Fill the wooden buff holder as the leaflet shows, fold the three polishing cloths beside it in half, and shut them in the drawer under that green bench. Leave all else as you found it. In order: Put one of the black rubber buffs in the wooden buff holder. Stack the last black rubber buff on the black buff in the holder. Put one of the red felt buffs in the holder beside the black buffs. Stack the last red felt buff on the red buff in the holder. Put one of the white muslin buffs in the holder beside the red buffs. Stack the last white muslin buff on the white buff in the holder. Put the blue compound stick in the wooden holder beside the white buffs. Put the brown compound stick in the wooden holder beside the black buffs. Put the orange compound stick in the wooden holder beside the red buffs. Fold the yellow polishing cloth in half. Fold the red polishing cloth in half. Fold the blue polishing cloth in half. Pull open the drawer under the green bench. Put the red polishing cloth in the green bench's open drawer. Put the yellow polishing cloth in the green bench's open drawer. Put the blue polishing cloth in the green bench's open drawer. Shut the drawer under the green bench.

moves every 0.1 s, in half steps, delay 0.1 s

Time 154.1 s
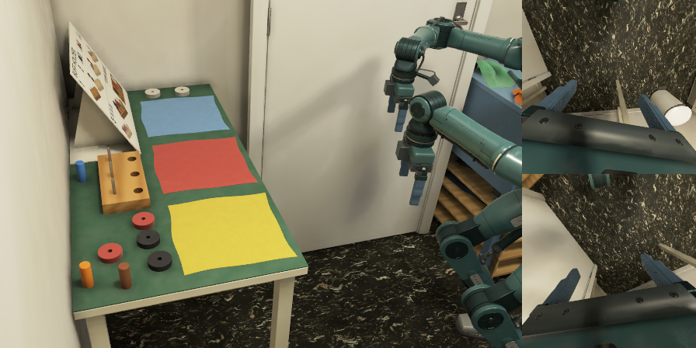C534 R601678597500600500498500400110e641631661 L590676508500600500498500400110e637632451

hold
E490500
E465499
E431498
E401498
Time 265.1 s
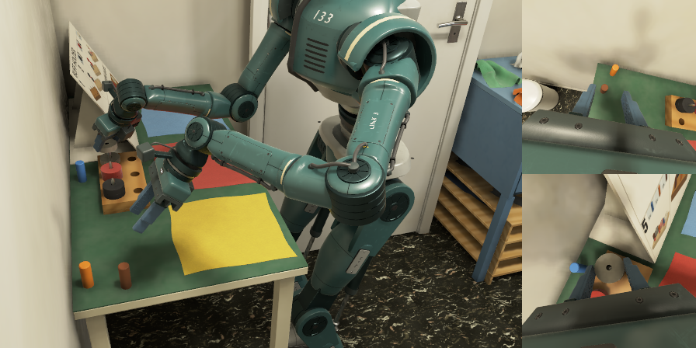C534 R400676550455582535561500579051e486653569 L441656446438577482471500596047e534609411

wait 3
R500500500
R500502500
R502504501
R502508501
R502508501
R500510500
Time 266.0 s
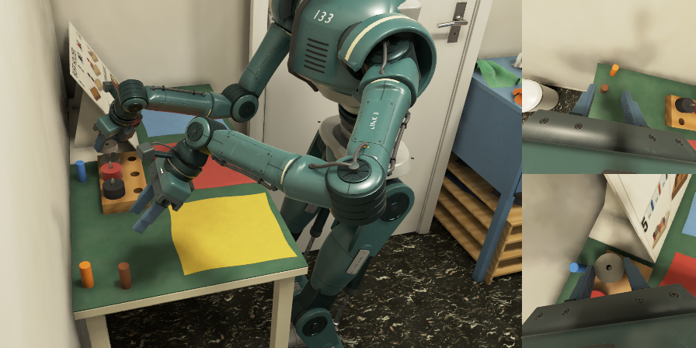C534 R400677550454582535561500579051e487653570 L441656446438577482471500596047e534609411

R500510500
R500510500
R500512500
R500512500
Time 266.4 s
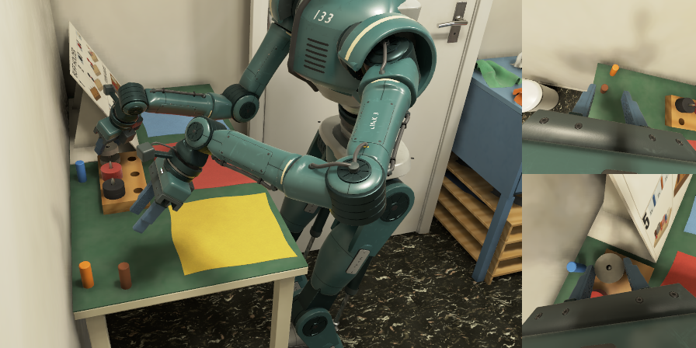C534 R401679550454582535561500579051e487653570 L441656446438577482471500596047e534609411

R500512500
R500510500
R500510500
R500510500
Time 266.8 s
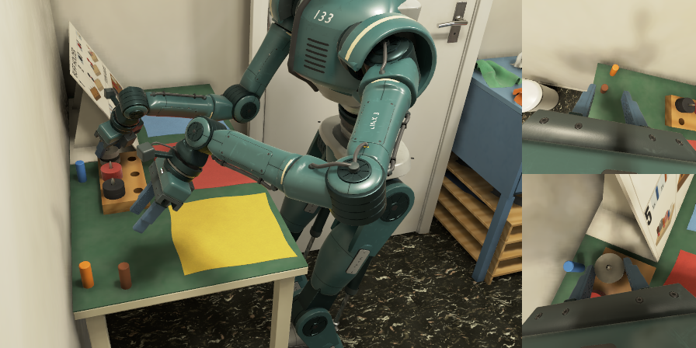C534 R401682550454582535561500579051e487654570 L441656446438577482471500596047e534609411

R500510500
R500506500
R500506500
hold
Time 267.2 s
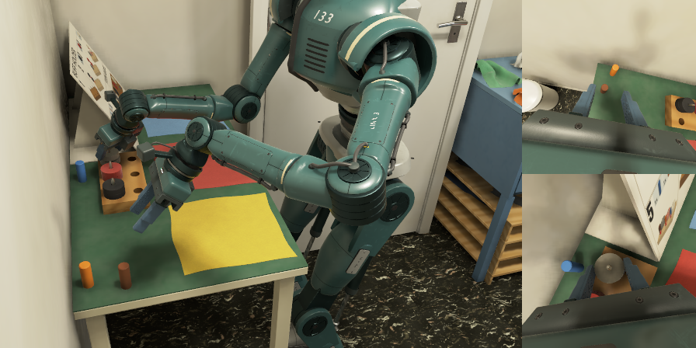C534 R401683550454582535561500579051e488654570 L441656446438577482471500596047e534609411

hold
R500504500500500500510
R500504500500500500509
hold
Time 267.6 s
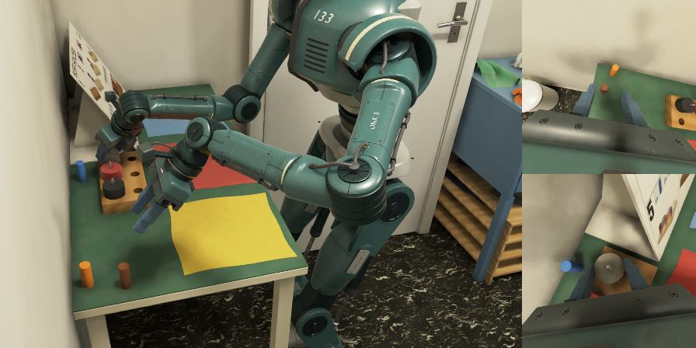C534 R401684550454582535561500579058e488654570 L441656446438577482471500596047e534609411

hold
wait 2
R500494500 L498504499
R500486500 L496508499500502500500
R501478498 L494512498500504500500
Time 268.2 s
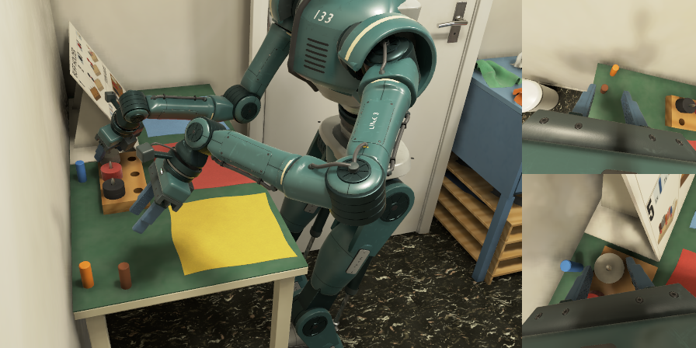C534 R401683550454582535561500579060e488654570 L441657445438577482471500596047e534610411

R501474498 L492516498501504498497
R503466497 L489522496501506498500
R501460496500500500497 L486526498501506498500
R494464492499494497500 L487530496501508498500
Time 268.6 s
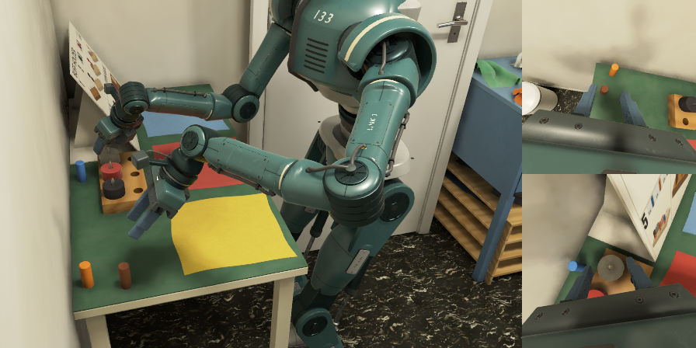C534 R401676550454582535561500579058e486653570 L438661445439577484475500597044e533611412

R487472488499488497497 L485534495501508498500
R481484486501482498500 L483536495500510500500
R478494485501476498497 L482534497500510500500
R476502484499474497500 L485536495501508498500
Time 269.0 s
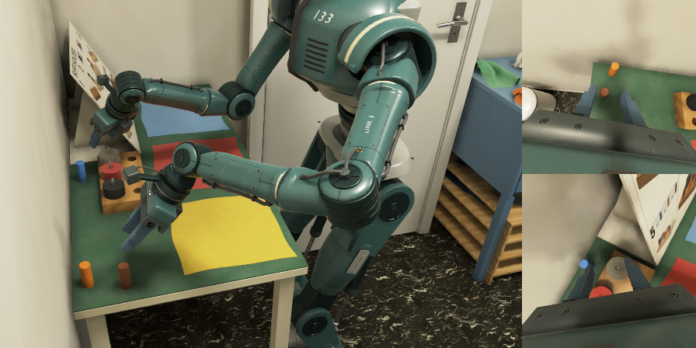C534 R397672547452583528550499587052e483651570 L435669444438578489482500598044e532613413

R476506482498474499496 L485536495501508498500
R474506482498474499500 L489536496501508498500
R475506480499474497497 L492536500
R477504480499474497500 L496538499
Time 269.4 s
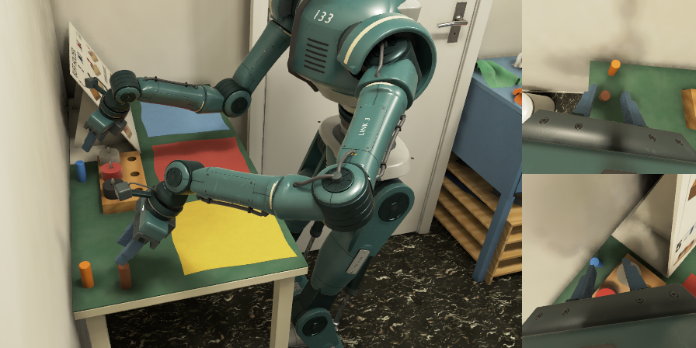C534 R392673543448584518532500595045e480650572 L432677443439579492487500599044e530616415

R476506482499474497497 L498538499e494510506
R478504485499478497500 L498534499
R483504486499482497500 L498528499
R487502488498484499500 L502524501
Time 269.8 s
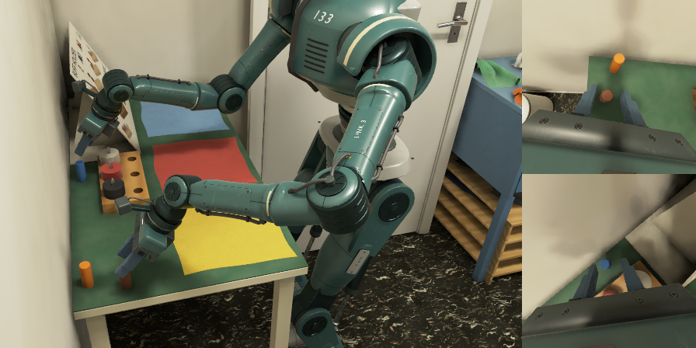C534 R387674539448585509516500599042e477648573 L431684443439579492487500599044e529619416

R488502490498488499500 L503518499
R492502493500492500500 L500510500
R495502496500494500500 L499506502
L500504500
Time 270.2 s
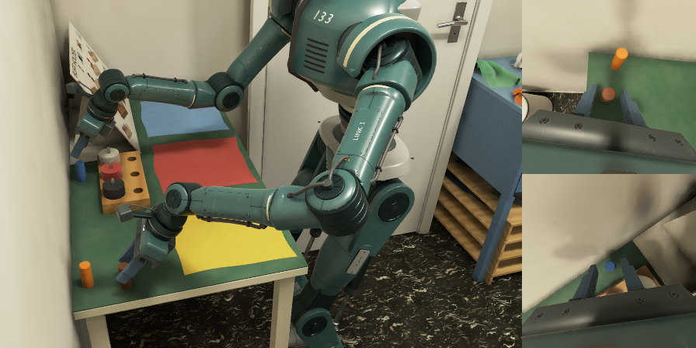C534 R386674537448585504509500600042e476647573 L432687443439579492487500599044e529620417

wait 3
L500500500
hold
hold
R500504500
R498506499
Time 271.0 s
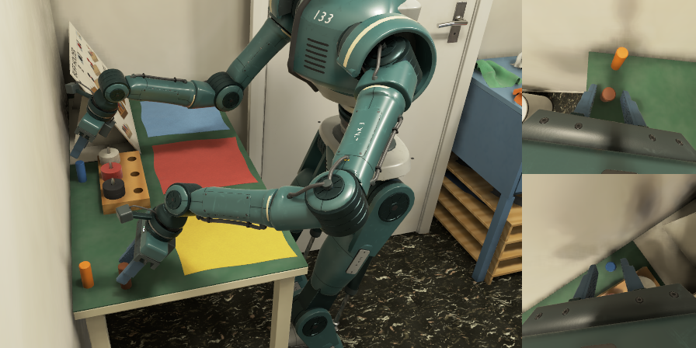C534 R385675538448585504508500600042e476647573 L432687443439579492487500599044e529620417

R498512499
R498514499
R497518501e506502495
R496522501
